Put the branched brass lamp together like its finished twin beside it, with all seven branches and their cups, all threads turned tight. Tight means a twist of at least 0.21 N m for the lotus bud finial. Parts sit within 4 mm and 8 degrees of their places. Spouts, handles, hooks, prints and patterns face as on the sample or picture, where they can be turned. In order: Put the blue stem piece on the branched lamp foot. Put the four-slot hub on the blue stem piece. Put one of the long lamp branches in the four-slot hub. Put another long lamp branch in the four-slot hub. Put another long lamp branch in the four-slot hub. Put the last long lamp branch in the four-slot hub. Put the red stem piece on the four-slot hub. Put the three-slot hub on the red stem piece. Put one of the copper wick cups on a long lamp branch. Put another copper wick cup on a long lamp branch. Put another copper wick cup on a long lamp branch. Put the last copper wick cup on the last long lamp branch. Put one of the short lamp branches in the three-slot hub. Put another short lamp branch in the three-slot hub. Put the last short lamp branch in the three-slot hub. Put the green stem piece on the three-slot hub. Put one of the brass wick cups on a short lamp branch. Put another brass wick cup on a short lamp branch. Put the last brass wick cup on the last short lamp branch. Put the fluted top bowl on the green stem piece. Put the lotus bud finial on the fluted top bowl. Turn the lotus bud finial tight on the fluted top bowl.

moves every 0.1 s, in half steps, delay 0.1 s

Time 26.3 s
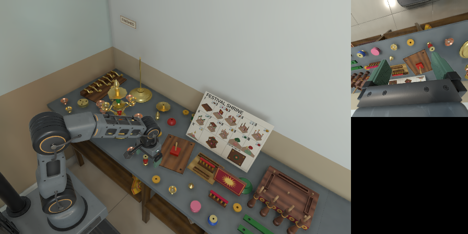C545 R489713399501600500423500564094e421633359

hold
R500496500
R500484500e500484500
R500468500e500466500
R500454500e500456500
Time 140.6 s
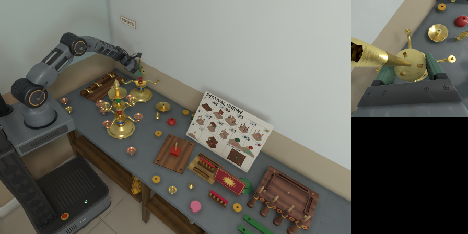C545 R461727585572569509511502401070e385650519

hold
hold
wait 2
R489484499
R474468497
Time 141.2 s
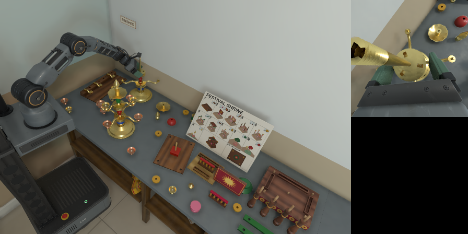C545 R461727585572569509511502401083e385650519

R467464493500502500500
R463476488499504502500
R449496476499510506500
R433512460500518509500
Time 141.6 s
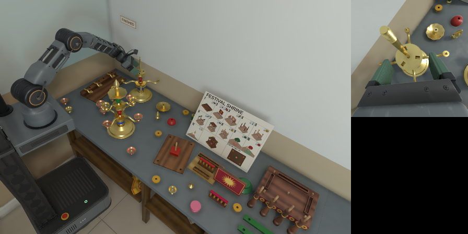C545 R456721583572569509510502401083e381643517

R421526449499522511500
R415536443500524512494
R413544442501526514500
R416550441501528514500
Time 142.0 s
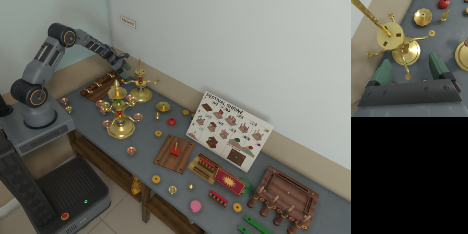C545 R439726573567574498495502400083e375637515

R419558443500530516494
R424566444502532517494
R427572446505532519494
R431574448507532520494
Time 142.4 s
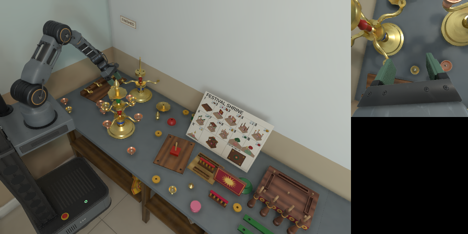C545 R424736563558580488477502403071e371635516

R431574452507532520494
R430574454508532518496
R434572458507530516500
R440566464508528514500
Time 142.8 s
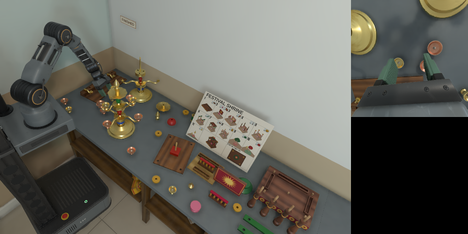C545 R408754551541589480452502412061e370638519

R455550475506522510500
R470532483503514506500
R486516492503506504500
R495506497501502503500
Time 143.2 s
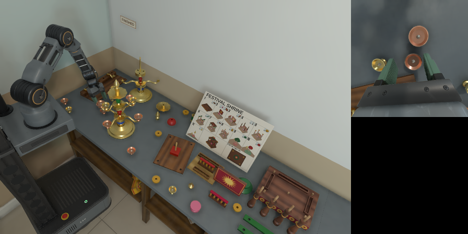C545 R398764545531592478439501421061e370642522

hold
hold
hold
R500514500
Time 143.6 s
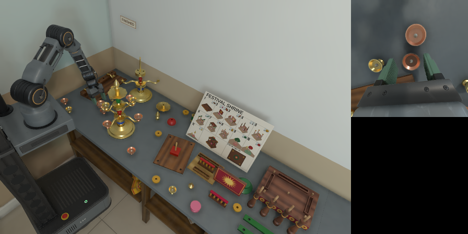C545 R397765544530593478438501422061e370642522

R498528499
R498536499
R498536499
R500532500
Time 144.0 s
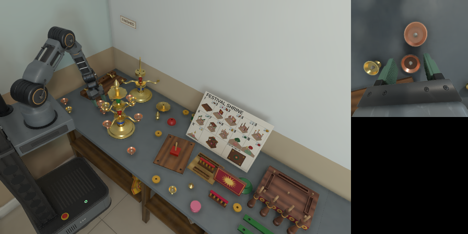C545 R397770544530593477438501422061e371646524

R500524500
R500512500
hold
hold
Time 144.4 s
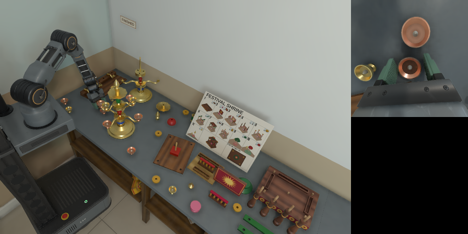C545 R397775544530593477438501422061e371651527

R500500500500500500460
R500500500500500500460
R500500500500500500460
hold
R500500500500500500460
R500500500500500500460
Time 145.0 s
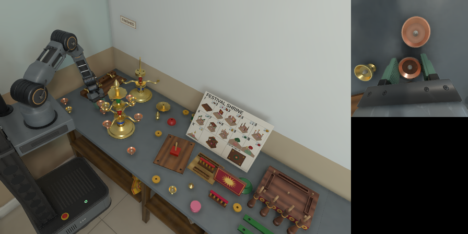C545 R397775544530593477438501422048e371651527

R500500500500500500490
R500500500500500500490
R500500500500500500490
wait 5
R500484500500498500507
R503464502
R510448510500494500500
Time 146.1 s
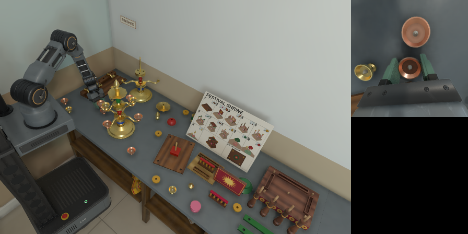C545 R397775544530593477438501422047e371650526

R519442520500492500500
R529432534500488500500
R536424543500484500500
R540422548500480500500
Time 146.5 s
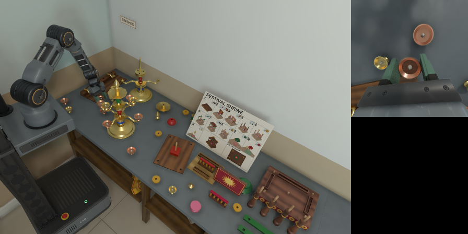C545 R400762549531593480443501418047e370641521

R542424551500478500500
R546430558500478500500
R547436563500476500500
R551444568499472497500
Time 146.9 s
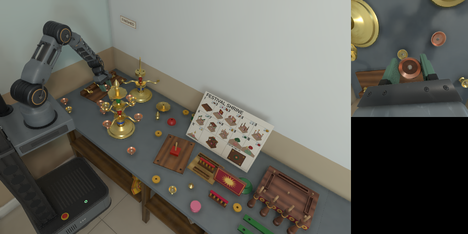C545 R409746559534593484456501410047e371636517

R555454570499472497500
R556468568500474500500
R552480559502476501500
R539492545503480499500
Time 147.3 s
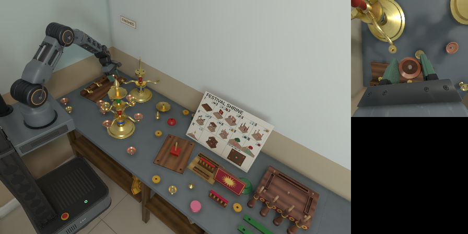C545 R420736574536593491475500403047e374638518

R527500529501486498500
R515504515
R506502506500498500500
R500500500
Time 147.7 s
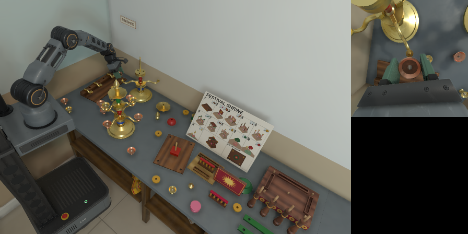C545 R427735581538593495485501401047e376643520

hold
hold
R516506495
R532512493
R528518495
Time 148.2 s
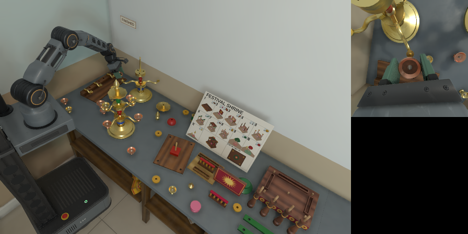C545 R428735581538593495485501401047e377644520

R513522498
R503522499
R500518500500500500513
R500512500
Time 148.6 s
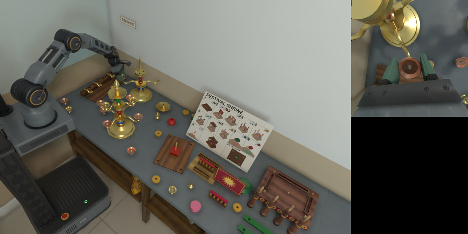C545 R432739580537593495485501401047e379647521

hold
hold
hold
hold
